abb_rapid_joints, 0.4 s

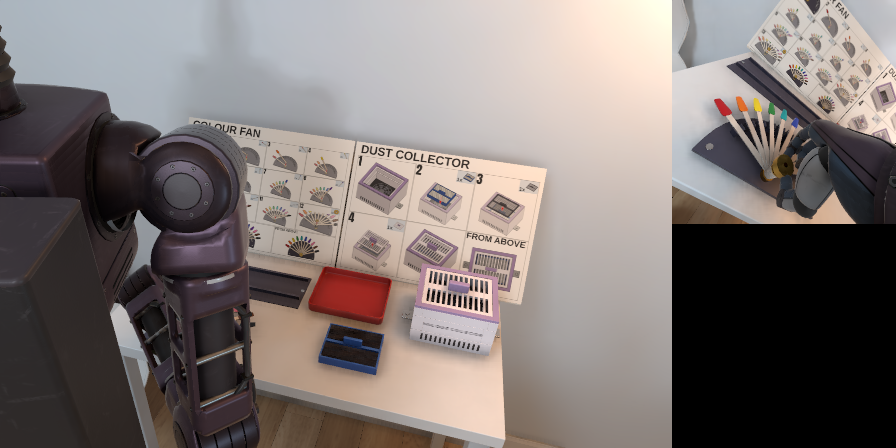R joints -15 4 -32 116 -36 -80 56, 327 -63 37, 0 0 -100, 90 -43 0, 8, tips 6 25 90, 15 53 92, 6 38 53, -9 35 47, -18 35 43. Torso joints 787. Base. Camera -359 -264 722, 83 -8 -55, -7 -100 5
MoveAbsJ [-15.3,3.7,-32.1,115.7,-36.0,-79.7,56.0], vmax, fine, tool0;
g_MoveTo 7.5;
Set_thumb [5.6,25.4,90.0];
Set_index [14.7,53.3,91.6];
Set_middle [5.6,37.6,53.1];
Set_ring [-8.8,35.0,47.2];
Set_little [-18.1,34.6,43.1];
Set_torso [786.9];
Set_base [0.0,0.0,0.0];

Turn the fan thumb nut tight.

MoveAbsJ [-12.5,16.8,-34.2,119.5,-14.6,-69.0,35.9], vmax, fine, tool0;
g_MoveTo 19.1;
Set_thumb [10.9,15.9,91.5];
Set_index [13.5,59.5,91.1];
Set_middle [5.6,36.6,58.1];
Set_ring [-8.8,35.1,50.3];
Set_little [-17.6,33.9,43.7];
Set_base [0.1,0.1,0.0];
